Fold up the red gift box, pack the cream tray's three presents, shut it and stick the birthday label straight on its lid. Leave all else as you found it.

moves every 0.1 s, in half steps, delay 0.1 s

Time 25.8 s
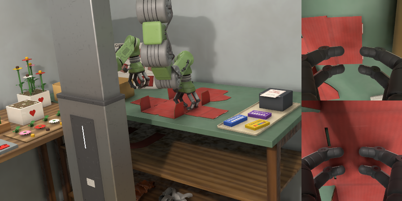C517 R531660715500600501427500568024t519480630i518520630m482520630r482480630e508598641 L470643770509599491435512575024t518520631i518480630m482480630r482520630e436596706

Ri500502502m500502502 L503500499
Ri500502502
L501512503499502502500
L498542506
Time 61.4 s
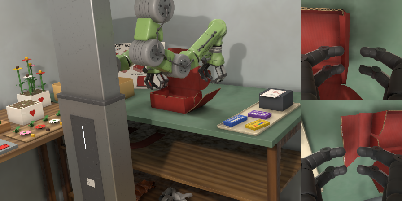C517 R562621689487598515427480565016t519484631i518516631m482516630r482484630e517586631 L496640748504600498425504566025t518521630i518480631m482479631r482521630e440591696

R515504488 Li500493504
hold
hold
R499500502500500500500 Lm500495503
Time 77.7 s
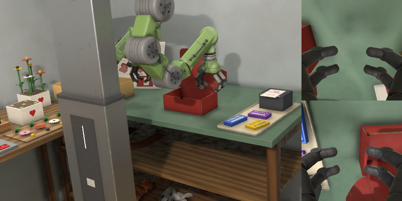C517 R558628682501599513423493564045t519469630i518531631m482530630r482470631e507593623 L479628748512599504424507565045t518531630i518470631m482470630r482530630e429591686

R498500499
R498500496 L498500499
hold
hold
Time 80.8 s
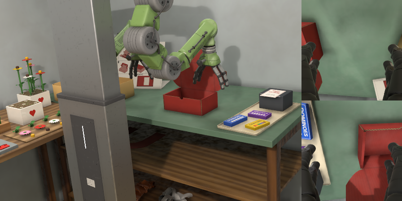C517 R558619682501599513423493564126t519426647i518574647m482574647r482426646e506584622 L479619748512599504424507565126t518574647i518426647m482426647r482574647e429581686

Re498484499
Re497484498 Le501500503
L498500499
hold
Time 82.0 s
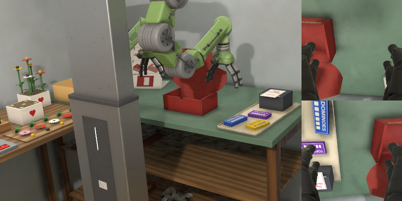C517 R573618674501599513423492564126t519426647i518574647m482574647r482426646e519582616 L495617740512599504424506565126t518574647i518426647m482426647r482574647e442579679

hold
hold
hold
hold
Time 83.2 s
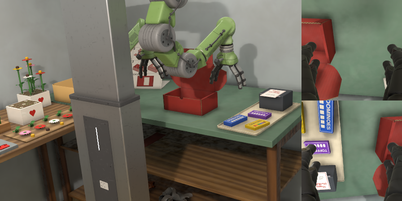C517 R579620672501599510425494565126t519429647i518571647m482571647r482429647e522582616 L492619741512599504424507565126t518571647i518429647m482429647r482571647e443579678

R612550462490510500500t500503500i500496500m500496500r500505500 L490530508t500491499i500510499m500510499r500490499
R611548461488510499500t500503500i500495500m500496500r500505500 L488528507t500493499i500510499m500510499r500490499
R600542463488508499500t500503500m500496500r500505500 L487526505t500494500i500511500m500511500r500490500
R559524477494506498500t500503500i500496500m500496500r500503500 L489516502t500494500i500512500m500512500r500489500
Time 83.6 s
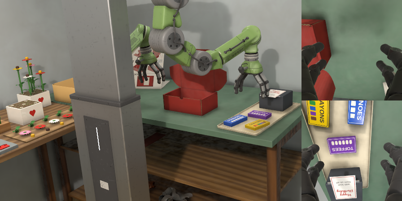C517 R603631664499600502430498571115t519434647i518565647m482566647r482436647e536582623 L490626743512599504424507565099t518559646i518443646m482443646r482557647e442582678

R518506491t500503500 L494504501500500500500t500494500i500513500m500513500r500488500
Rt500503500 Lt500493500i500512500m500512500r500489500
R498498499t500503501i500492501m500493501r500509501 L497498498t500492500i500512500m500512500r500489500
Rt500501500i500500499m500499500r500501500 Lt500491500i500512500m500512500r500488500
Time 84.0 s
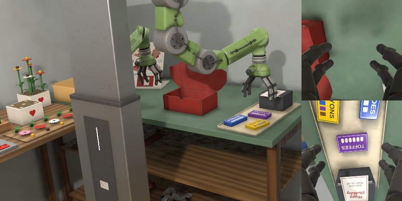C517 R608633662500600500431500572109t519438647i518562647m482563647r482438647e542581624 L489627744512599504424507565078t518551646i518457647m482457647r482544647e442582678

R499518502500496500500t500503501i500494501m500494501r500507501 Lt500491500i500512500m500512500r500488500
R501552503498492499500t500499499i500504499m500503499r500496499 Lt500491500i500512500m500512500r500488500
R501570503498492499500 Lt500490500i500511500m500511500r500488500
R501568503501494498500 Lt500488500i500505500m500505500r500495500
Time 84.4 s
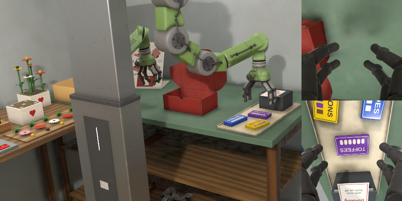C517 R609641662500600499428501570104t519439647i518559647m482559647r482442647e542583624 L489627744512599504424507565053t518540647i518471647m482471647r482531647e442582677

R499562502501496498500i500502500 Lt500488500i500504500m500505500r500494500
R498552499r500499500 Lt500488500i500502500
R498536499 Lt500495499i500512497m500512497r500488497
R498516499 Lt500499500i500501500m500501500r500498500
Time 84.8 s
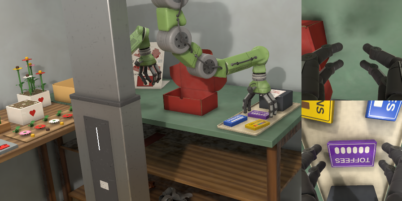C517 R609654663500600499426501568109t519438646i518562647m482562647r482438646e542586625 L489627744512599504424507565033t518526647i518476647m482477647r482524647e442582677

Lt500497499i500503499m500503499r500496499
Lt500498500i500495501m500495501r500504501
Rt500506500i500495500m500495500r500505500 Li500497501
Lm500497501
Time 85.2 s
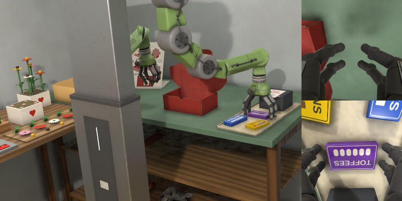C517 R609655663501600500427501568109t519438646i518562647m482562647r482438646e542586625 L489627744512599504424507565028t518523646i518479646m482479646r482521646e442582677

Rm500495500r500505500 Lt500500501
Rt500502500i500495500m500495500r500506500
Rt500501500i500495500m500495500r500506500
Rt500501500i500495500m500495500r500506500
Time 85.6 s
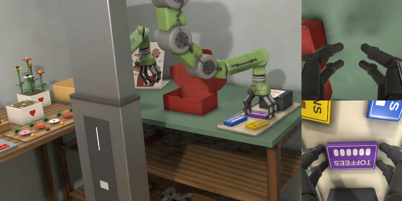C517 R609655663501600500427501568097t519444646i518557647m482556647r482445646e542586624 L489627744512599504424507565030t518523647i518477647m482477647r482523646e442582677

Rt500503500i500495500m500495500r500506500
Rt500503500i500495500m500495500r500506500
Rt500504500i500495500m500499500r500501500
Rt500504500i500499500
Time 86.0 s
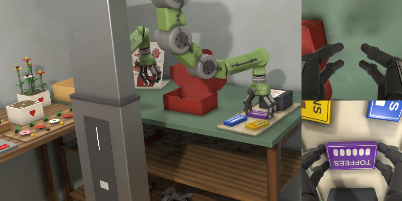C517 R609655663501600500427501568090t519446646i518552646m482552646r482449646e542586624 L489627744512599504424507565030t518523647i518477647m482477647r482523646e442582677

Rt500504500
Rt500500501i500497500m500497500r500504500
Rt500504501i500490501m500491501r500510501
Rt500507500i500484500m500485500r500515500
Rt500510500i500483500m500484500r500516500
Rr500516500
Ri500485500
hold
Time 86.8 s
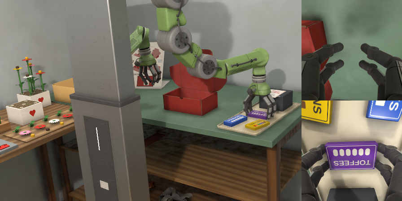C517 R609655663501600500427501568085t519449647i518550647m482551647r482450646e542586625 L489627744512599504424507565030t518523647i518477647m482477647r482523646e442582677

Rr500516500
hold
hold
R499498497
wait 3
R498452499
R497408501500498500500
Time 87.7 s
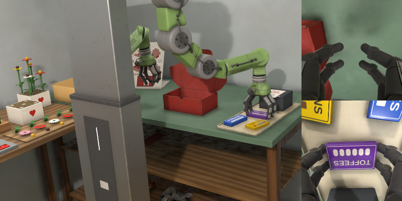C517 R609654662501600499426501568085t519449647i518550647m482551647r482450646e542586624 L489627744512599504424507565030t518523647i518477647m482477647r482523646e442582677

R489398505
R479408510
R459426518
R438448528499498502500
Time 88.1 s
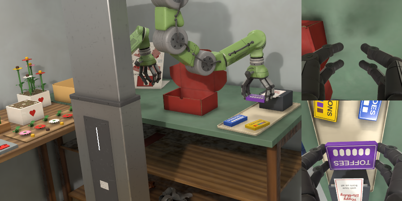C517 R606634664501600500426501567085t519449647i518550647m482551647r482450646e541582624 L489627744512599504424507565030t518523647i518477647m482477647r482523646e442582677

R414472541
R396488550
R386496554502498501500
R387498556
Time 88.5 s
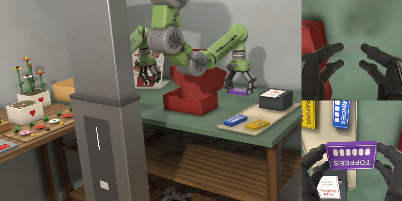C517 R587629674501600499425502567085t519449647i518550647m482551647r482450646e532582624 L489627744512599504424507565030t518523647i518477647m482477647r482523646e442582677

R389500560501498503500
R390502563
R395504569
R400504573502498501500e488500525
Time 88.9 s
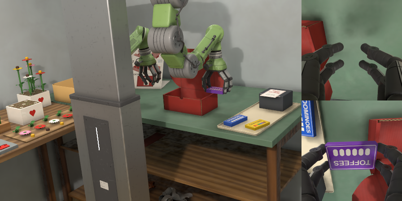C517 R563629687501600499425502566085t519449647i518550647m482551647r482450646e524584623 L489627744512599504424507565030t518523647i518477647m482477647r482523646e442582678

R407506577e491496538
R412508580502498501500
R415510583501498503500
R422510580
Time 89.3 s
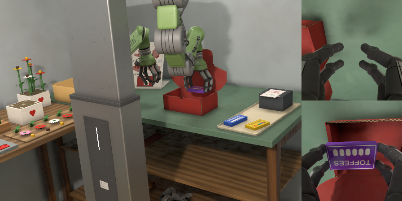C517 R544631705502600499424502565085t519449647i518550647m482551647r482450646e522584631 L489627744512599504424507565030t518523647i518477647m482477647r482523646e442582678

R450504548
hold
R497498498
hold
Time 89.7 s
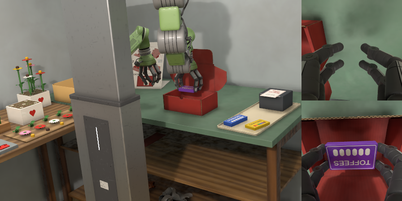C517 R535632714501600499423501564085t519449647i518550647m482551647r482450646e521583640 L489627744512599503424507565030t518523647i518477647m482477647r482523646e442582677

hold
R500498500
R501518503
R504556505
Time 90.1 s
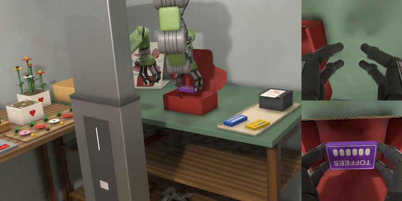C517 R535633714501600499423501564085t519449647i518550647m482551647r482450646e521583640 L489627744512599504424507565030t518523647i518477647m482477647r482523646e442582677

R507578504
R504578501
R503568499503500499500
R501558498
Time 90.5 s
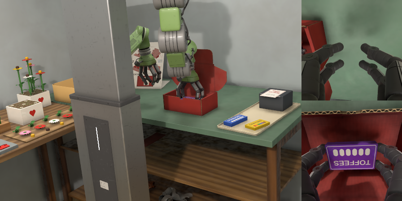C517 R536649715500600499423501564085t519449647i518550647m482551647r482450646e521587640 L489627744512599503424507565030t518523647i518477647m482477647r482523646e442582677

R499540497t500504500i500492500m500492500r500508500
R498516499t500501500i500500501m500500501r500500501
Rt500499500i500501500m500501500r500499500
Rt500499500i500502500m500502500r500499500
